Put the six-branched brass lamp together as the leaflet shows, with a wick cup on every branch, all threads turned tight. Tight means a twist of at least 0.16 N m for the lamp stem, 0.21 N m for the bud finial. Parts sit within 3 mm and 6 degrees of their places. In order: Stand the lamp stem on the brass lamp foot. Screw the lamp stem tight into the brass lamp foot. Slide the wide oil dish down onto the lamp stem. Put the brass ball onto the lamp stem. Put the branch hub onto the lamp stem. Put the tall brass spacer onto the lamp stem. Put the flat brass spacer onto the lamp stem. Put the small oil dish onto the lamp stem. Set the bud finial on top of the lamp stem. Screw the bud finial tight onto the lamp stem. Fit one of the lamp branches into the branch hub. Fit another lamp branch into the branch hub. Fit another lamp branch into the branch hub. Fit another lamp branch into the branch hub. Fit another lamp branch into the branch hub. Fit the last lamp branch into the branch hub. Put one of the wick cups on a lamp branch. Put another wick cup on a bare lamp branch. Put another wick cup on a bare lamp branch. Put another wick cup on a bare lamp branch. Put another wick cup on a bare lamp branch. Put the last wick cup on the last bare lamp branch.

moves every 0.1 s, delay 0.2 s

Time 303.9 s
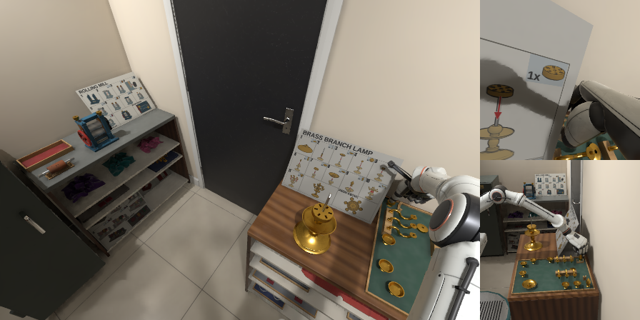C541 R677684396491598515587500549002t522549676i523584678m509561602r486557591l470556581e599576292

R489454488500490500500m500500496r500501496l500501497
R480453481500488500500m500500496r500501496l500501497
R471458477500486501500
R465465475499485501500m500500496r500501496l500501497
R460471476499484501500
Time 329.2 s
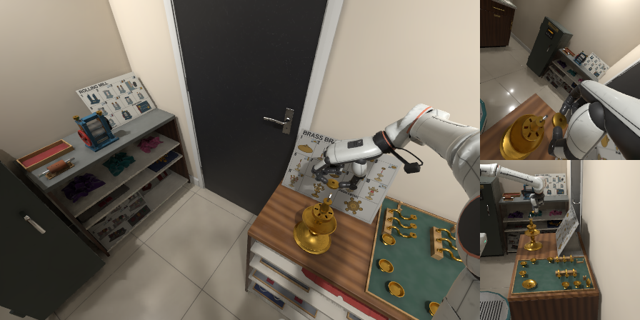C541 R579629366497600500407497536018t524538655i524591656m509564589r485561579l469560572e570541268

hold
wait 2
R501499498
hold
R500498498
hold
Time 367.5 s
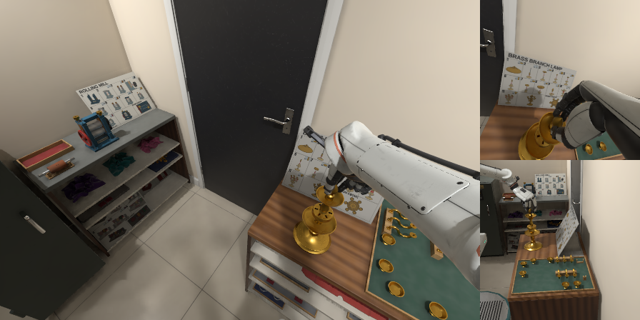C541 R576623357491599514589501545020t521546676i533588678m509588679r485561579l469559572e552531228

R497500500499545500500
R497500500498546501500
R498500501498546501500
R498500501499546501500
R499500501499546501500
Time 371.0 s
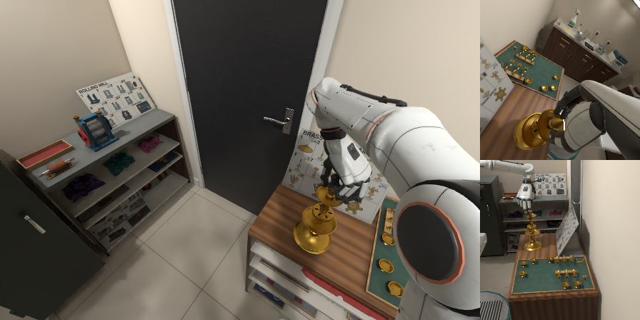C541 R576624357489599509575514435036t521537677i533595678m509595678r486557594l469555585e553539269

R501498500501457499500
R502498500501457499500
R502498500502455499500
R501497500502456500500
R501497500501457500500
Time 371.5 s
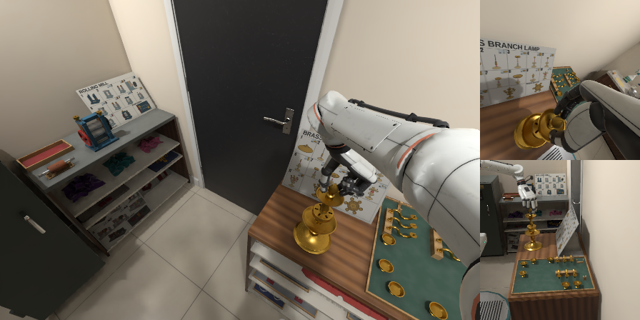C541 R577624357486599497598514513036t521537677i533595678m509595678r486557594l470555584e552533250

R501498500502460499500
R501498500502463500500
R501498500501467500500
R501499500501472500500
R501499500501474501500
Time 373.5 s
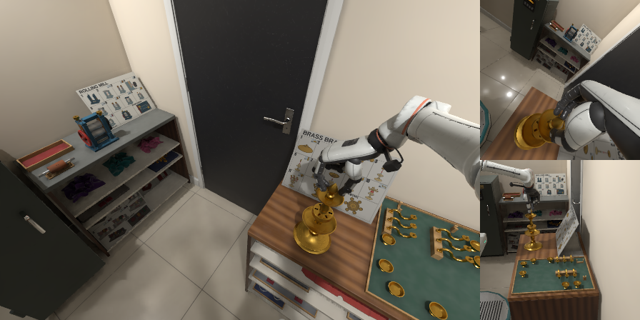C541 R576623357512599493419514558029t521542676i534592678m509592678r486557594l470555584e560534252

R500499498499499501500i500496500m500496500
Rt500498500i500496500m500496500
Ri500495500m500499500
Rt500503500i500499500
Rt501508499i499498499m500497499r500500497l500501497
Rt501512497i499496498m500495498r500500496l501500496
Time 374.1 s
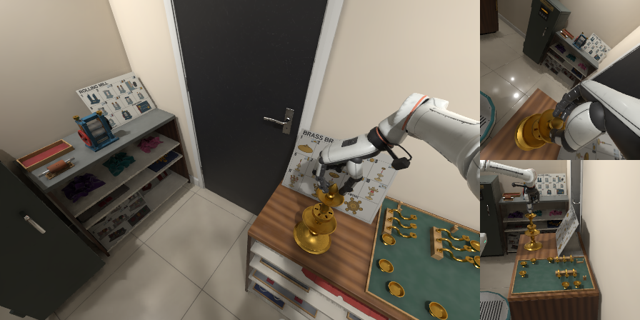C541 R576623357512599493415514550025t521540676i534586678m509587678r486557594l470555584e562535256

R500499499500501500500i499495498r500500496l501501496
R500499499500503500500t500507498r500500496l501501496
R500499500500513500500i499495499r500500496
R501498500500523500500r500501496l500501497
R501498500501530500500t501508499r500501496l500501497
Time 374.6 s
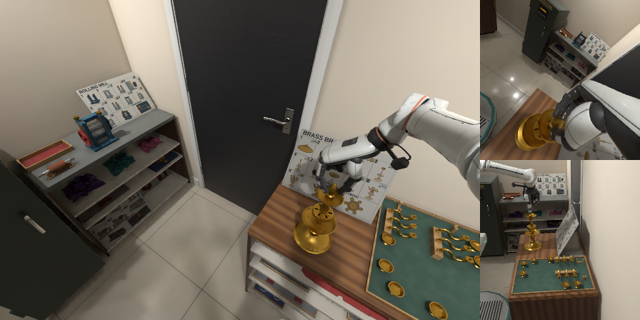C541 R576623357512599493416514552022t521543676i534586678m509587678r486557589l470557580e562535256

R501498500501534500500t501510498i499495498m500495498r500501496l500501497
R501498500501533499500t501511497i499494498r500501496l500501497
R501498500501531499500t502512497m500494498l500501497
R501498499502530499500t502511497r499502498
R501498499502528499500r499502498
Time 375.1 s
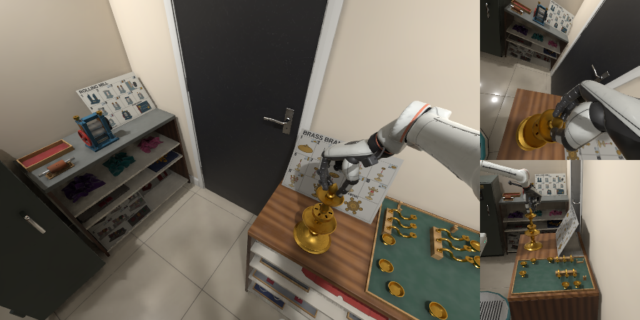C541 R576624358505599487455514588021t521543676i534586678m509586677r486558582l469558574e557532245

R501498499501526499500
R501498499500525499500
R501498500500524499500
R501498499500525499500
R501498499500525499500
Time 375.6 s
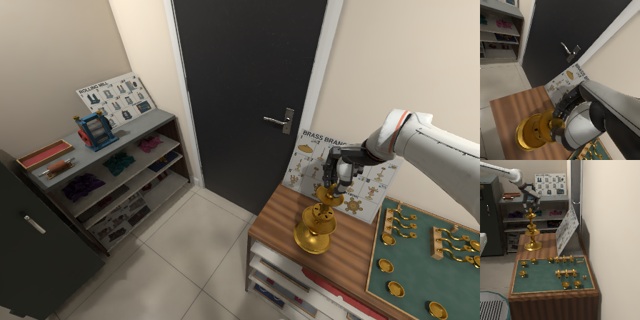C541 R577623358498599486507514599021t521543676i534586678m509586678r486560580l469559572e553531237

R501498499500526499500
R501498499500527499500
R501498499500529499500
R501498498499533499500
R501498498499537499500
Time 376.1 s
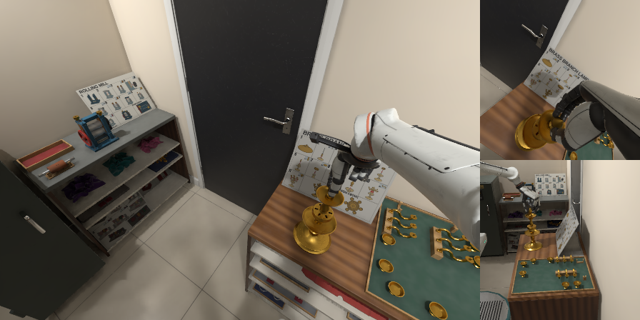C541 R577623358492599490553513583021t521543676i534586678m509586678r486560580l469559572e552531235

R501498498499541499500
R500499497498544500500
R500499497498545500500
R500499497498546500500
R499499497498544500500
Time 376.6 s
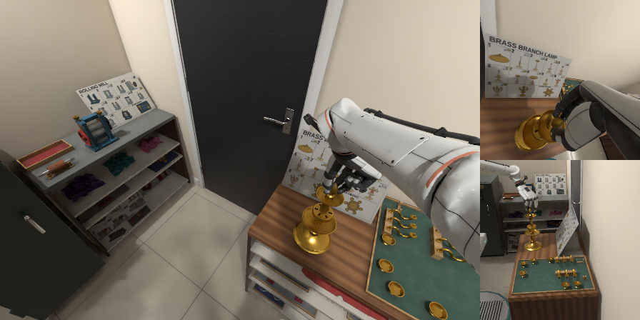C541 R577623357487599498595513527021t521543676i534586678m509586678r486560580l469559572e552532244

R499499497498544501500
R499499497498546501500
R499499497498545501500
R499499498498546501500
R499499498499546502500
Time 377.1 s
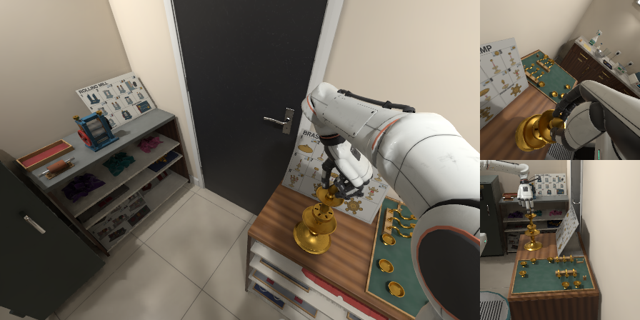C541 R577623357490599509582514445021t521543676i534586678m509586678r486560580l469559572e552537263

R499499497499545502500
R499499497499546501500
R498499498500546501500
R498499498501546501500
R498499499501544502500
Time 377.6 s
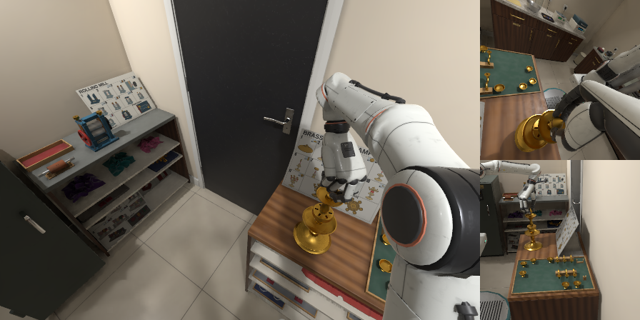C541 R577624357500599513512513402021t521543676i534585678m509586678r486560580l469559572e557545278

R499499499501541502500t503512497r500501499
R499499499501536502500
R499499499501528502500t502508498i499496499m500496498
R500499499501516501500t501502500i500499500m500499500
R500499498502506501500t500499500i500501500m500501500r500499500
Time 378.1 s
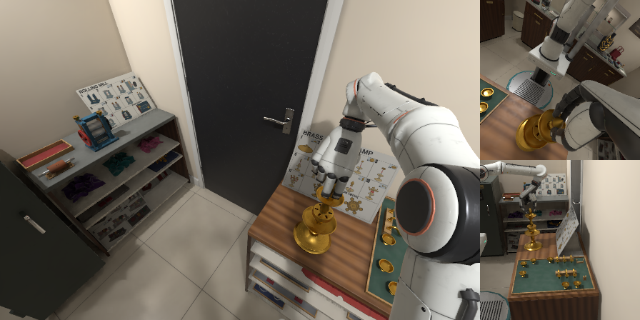C541 R576624357510599510438514423021t521543676i534585678m509586678r486561580l469559572e563546280

R500499498t500499500i500501500m500501500
R500499499501500501500t500498500i500502500m500502500
Rt500498500i500503500m500503500
Rt500495500i500507500m500508500r500499502l500499502
Rt500497500r500498506l501498505
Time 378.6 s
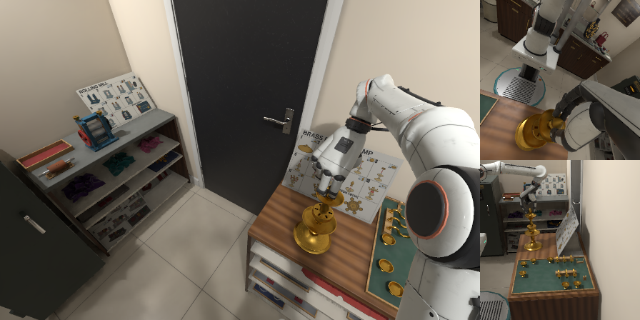C541 R576624357511599509427514433025t521541676i534587678m509588678r486560580l469559572e564545278

R501499498500492500500t501499500m500504500r500499505l500498504
R501499497500479501500i500502500r500499509l501498507
R500499497500468501500
R500498498499460500500r500499506l501499505
R501499498499456499500r500500503
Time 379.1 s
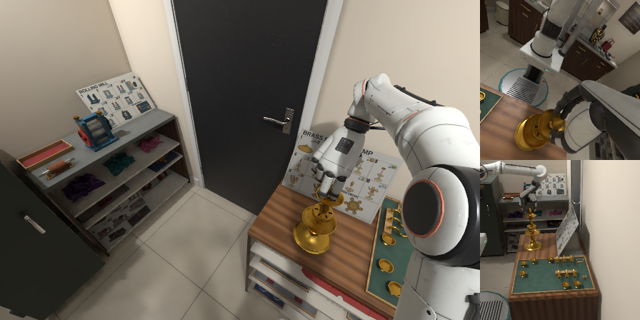C541 R576624357508599511437514423036t521538676i534595678m509595678r486558587l469556578e564546279

R501500499499454499500r500500502l501500503
R501499499499455499500
R501499499500454500500l500500501
R501499499500453500500
R501498499500453499500
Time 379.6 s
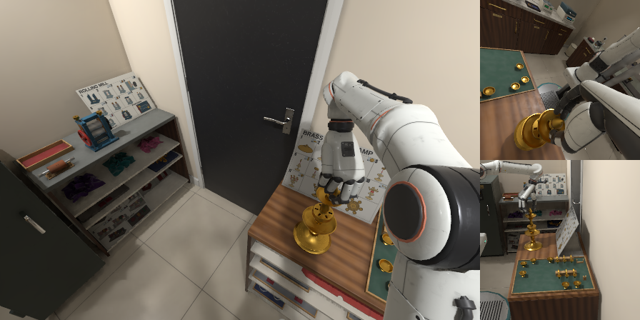C541 R576623357497599514513514402036t521538676i534595678m509595678r486557593l470555584e557544278

R501499499500453499500
R501499499501454499500
R501498500501454499500
R500497500501454499500
R500498500501454499500
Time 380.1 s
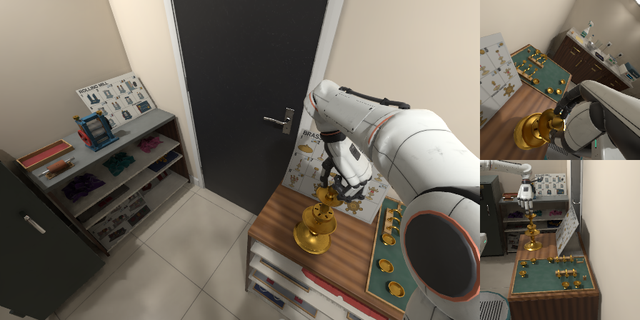C541 R577624357487599507585514449036t521538676i534595678m509595678r486557593l470555585e553537264

R500498500502454499500
R500498500502454500500
R500497500502454500500
R500498500502457500500
R500498500502461500500
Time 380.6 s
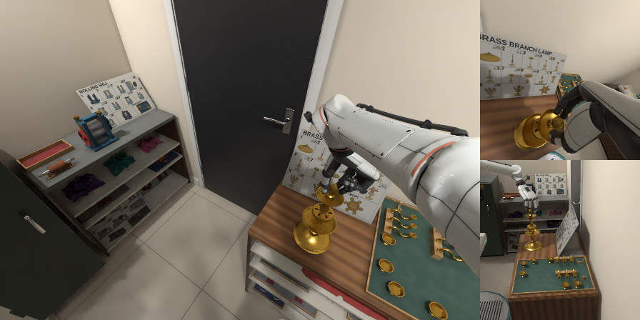C541 R577624357487599494593514533036t521538676i534595678m509595678r486557593l470555585e552532245

R500498500502466500500
R500498499502469501500
R500499499501472501500
R500499500501473501500
R500499500501474501500
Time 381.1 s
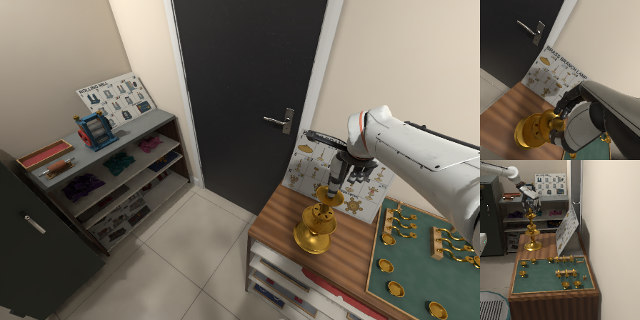C541 R577623358494599487548514587036t521538676i534595678m509595678r486557593l470555585e553531235

R500499499502475501500
R500499499501475501500
R500499499501474501500
R499499499501473501500
R499499499500472501500
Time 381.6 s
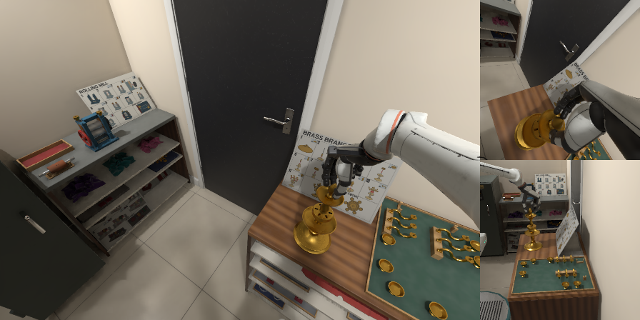C541 R576623358501599486500514599036t521538676i534595678m509595678r486557593l470555585e553531237

R499499499500470501500
R500500499500468502500
R500500498499466502500
R499500498499463501500
R499500498499462501500
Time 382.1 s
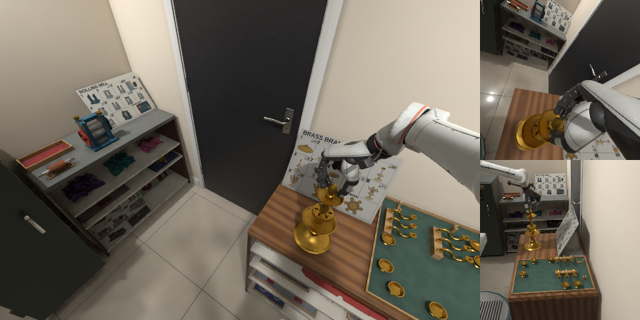C541 R576623358508599489447513584036t521538676i534595678m509595678r486557593l470555585e557532245

R500500498499461501500i500499500
R500500498499463501500t500504500i500495500m500495500
R500500498499466500500i500495500
R500500498498477500500t500504500i500495500m500495500
Rt500504500i500495500m500495500
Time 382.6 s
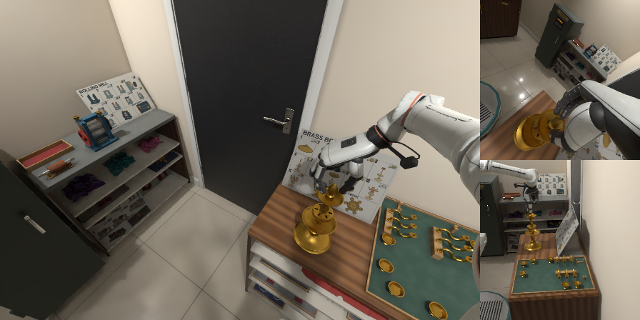C541 R576623357513599498405513528033t521539676i534594678m509594678r486557593l470555585e563537260

Rt500499500i500495500m500495500
Ri500494500m500495500
Ri500497500m500501500
R500499499500500500500t500507499i499499499m500499499r500500499
R501500498t501512497i499498498m500497498r500500496l501501497
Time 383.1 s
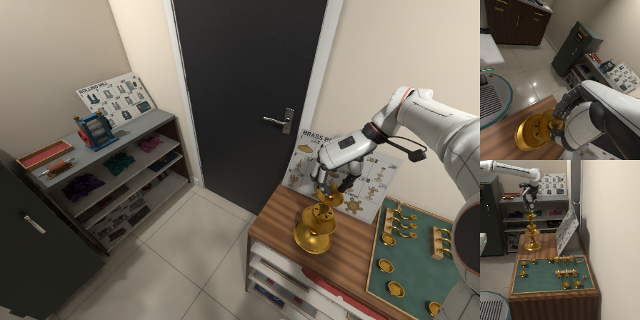C541 R576624357514599499401514508024t521540677i534586678m509586678r486557593l470555585e565539265

R500500499500507500500t501511498l501501496
R500499500500520500500t501509498i499496499m500496499r500500496
R500499500500531501500r500500496l501501496
R500498500501537500500t501510498i499495499m499495498r500500496
R500499500501539500500t501512497r500501496l501501497
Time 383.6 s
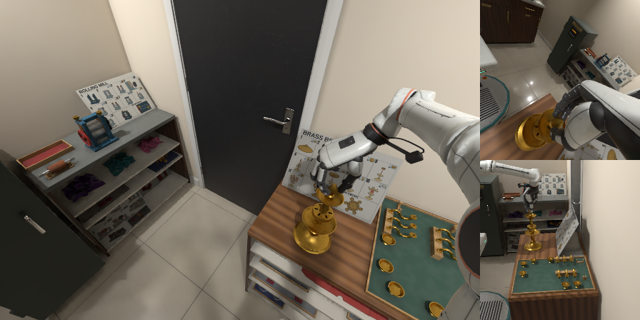C541 R576624357513599496403514522022t522543676i534586678m509587678r486557589l470556581e564538263

R501499499502539500500i499495498m500495498r500501496l500501497
R501498499502537499500r499501496l500501497
R500498499502535499500r499501496l500501497
R500498499502533499500l500501497
R501498499501531499500
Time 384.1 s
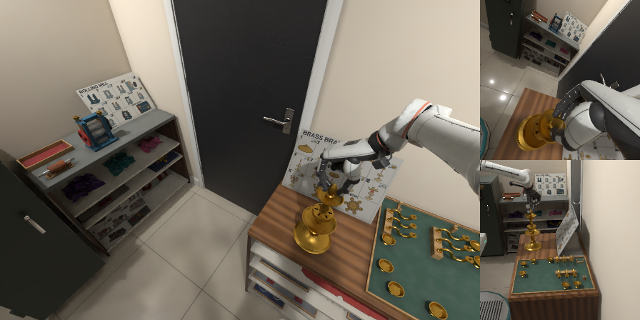C541 R576624357507599488442514580021t521543676i534585678m509586678r486558583l470558575e558533248

R501498499501529499500i499495499r500502499l500501499
R500498499501528499500
R500498499501526498500
R501498499500525498500m499494498r499502499
R501498499500525499500
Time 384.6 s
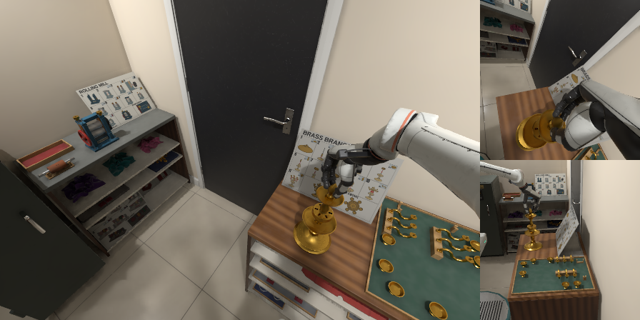C541 R576624358499599486496514599021t521543676i534585678m509587678r486560580l469560573e554531238

R501498499500525499500
R501498499500526499500
R501498499500528499500
R501498498500531498500
R501498498500534498500
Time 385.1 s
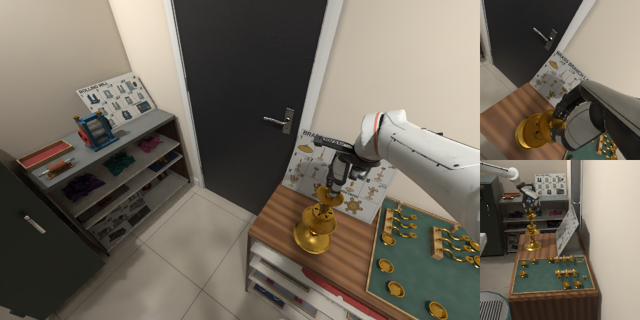C541 R577624358493599488543514589021t521543676i534585678m508586678r485561579l469560572e552531235

R501498498499538499500
R501499498499542500500
R500499497498545499500
R499499497498546499500
R499499497498545500500
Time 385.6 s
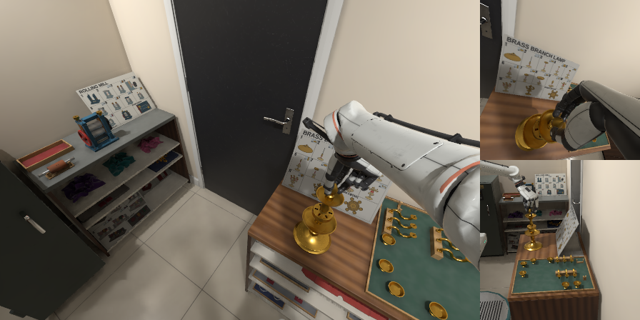C541 R577624357487599496590513541021t521543676i534586678m508586678r485561579l469560572e552532241

R500499497498546501500
R499500497498547501500
R499499497498546500500
R499499497498547500500
R499499497499547501500
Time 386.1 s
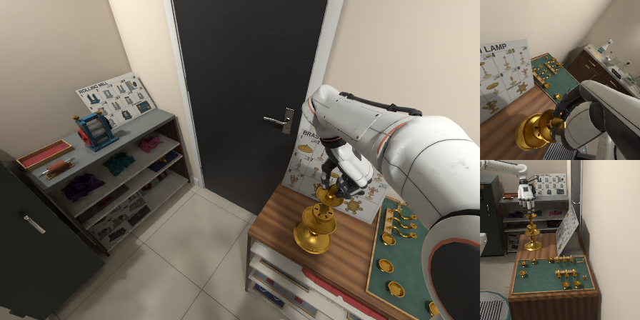C541 R577624357488599507589514457021t522544676i534586678m508586678r485561579l469560572e552536260

R499499497499547501500
R499499497499547501500
R499499497500546501500
R499499498500545501500
R498499498500544501500
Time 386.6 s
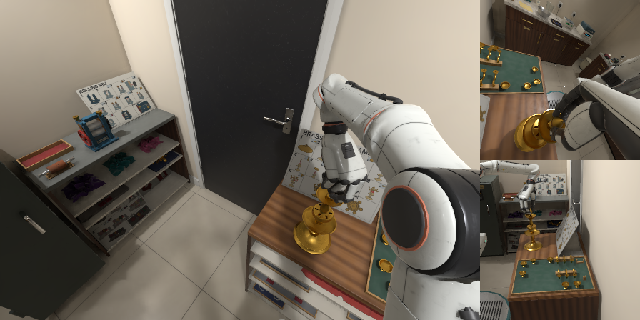C541 R576624357498599513521513403021t522544676i534586678m508586678r485561579l469560572e556544277

R498499498501545501500
R499499498501541501500
R499499498502532501500t500511497
R499499498502521501500t500505499i500498499m500498499
R500499498502510501500t501500500i500501500m500501500
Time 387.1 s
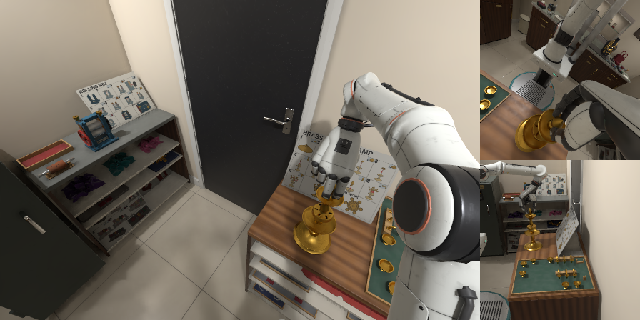C541 R576624357509599509442513420021t522543676i534585678m508585678r485561579l469560572e563547280

Rt501500500i500502500
Rt501499500i500502500m500502500
Rt500499500i500502500m500503500
Rt500497500i500503500m500504500
R500499498500500500500t500495500i500507500m500507500r500500504l500500503
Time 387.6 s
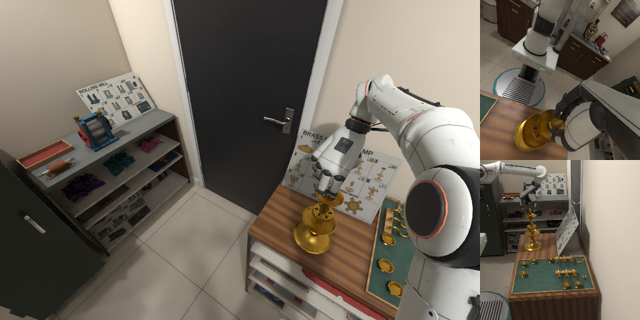C541 R576624357510599509427514433025t522541677i534587678m508587678r485561579l469560572e564545278

R501499498500496500500r500497508l501497507
R501499498500485500500t500499500r500498505l502495506
R501499498500473500500t500502500r500498507l501497506
R501499498500463500500t500502500r500498507l500500504
R501499498499457500500r501498505l500501504
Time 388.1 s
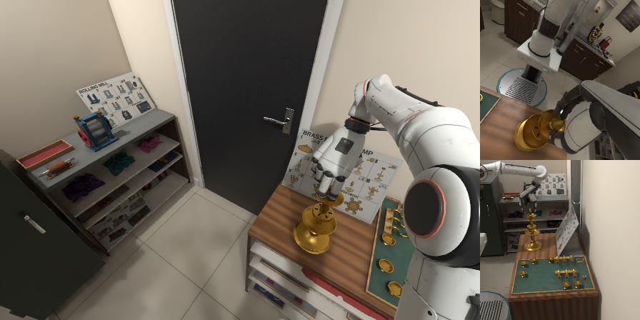C541 R576624357509599510434513426037t521536677i534594678m508595678r485559586l469557579e564546279

R501499499499454500500m501500500r500500503l501500503
R502499499499454499500r500500501
R502499499500454499500r500500501
R501499499500453499500
R501499499500453499500
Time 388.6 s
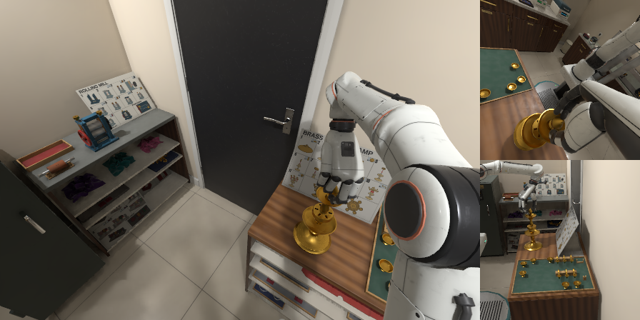C541 R577624357498599514507514401036t522538677i534595678m509595678r486557593l470556584e558545278

R501499499500453499500
R501498500500452499500
R500498500501453499500
R500498500501454499500
R501498499501453499500
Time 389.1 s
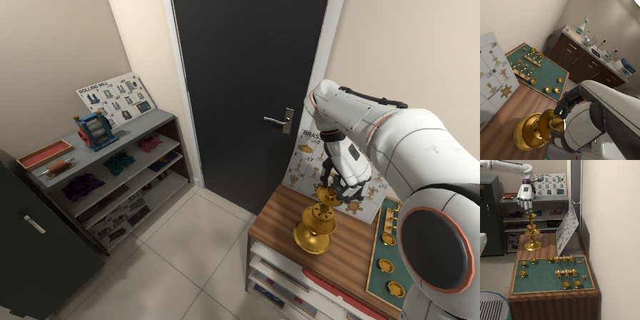C541 R577624357488599507581514444036t522538677i534595678m509595678r486557594l470556584e553538265

R501498500502454500500
R500498500502454500500
R500497500502454499500
R500497500502455500500
R501498500502460500500
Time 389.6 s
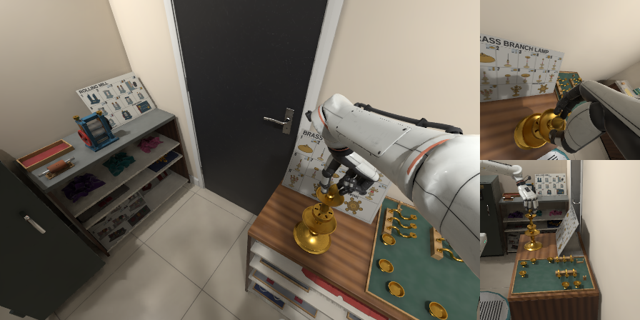C541 R577624357487599495595514528036t522538677i534595678m509595678r486557594l470556584e552532246

R500498500502464500500
R499498500502468501500
R500499500502471501500
R500499500502472501500
R500499499501474501500
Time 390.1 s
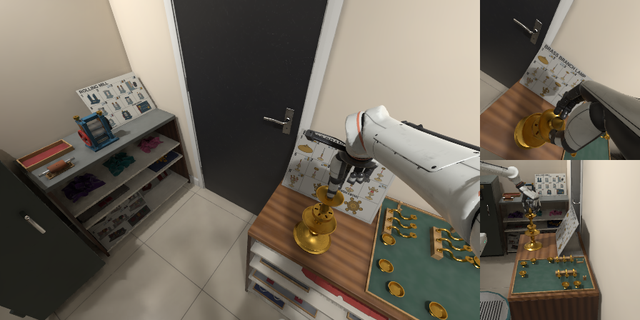C541 R577624357494599487551514585036t522538677i534595678m509595678r486557594l470556584e553531236

R500498499501475501500
R500499499501475501500
R499499499501475501500
R499499499501474501500
R500500499500472501500
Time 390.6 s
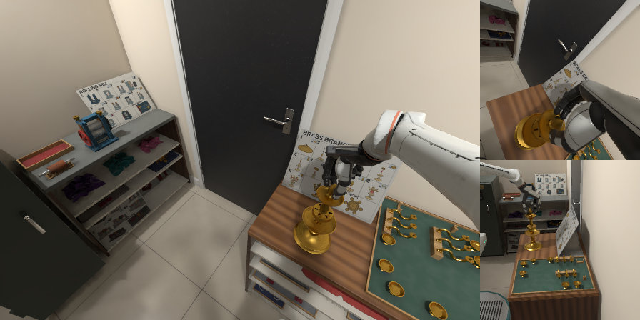C541 R577624358501599486502514599036t522538677i534595678m509595678r486557594l470556584e553531237

R500499499500471501500
R500500499500468501500
R499500499500466501500
R499500498499464502500
R499499498499462501500
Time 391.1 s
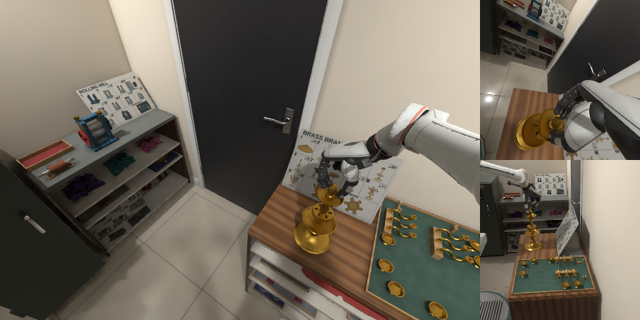C541 R576624357508599489449513585036t522538677i534595678m509595678r486557594l470556584e557532245

R500500498499460501500
R500500498498460501500
R500500498498459501500
R500500498498461500500t500504500i500496500m500496500
R500500498498465500500t500505500i500495500m500495500
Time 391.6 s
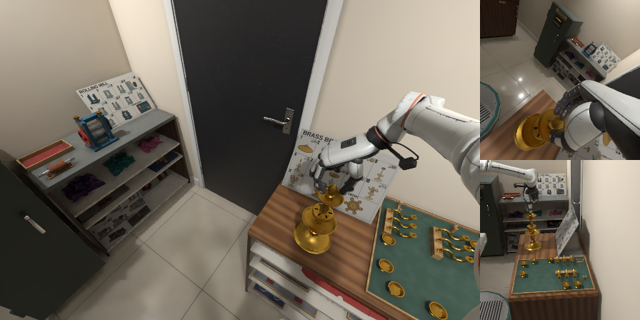C541 R576624357513599497405514529036t522538677i534595678m509595678r486557594l470556584e563537260

R500500498498473500500t500505500i500495500m500495500
R500500498498485500500t500504500i500495500m500495500
Rt500499500i500495500m500495500
Ri500495500m500495500
Ri500495500m499500500
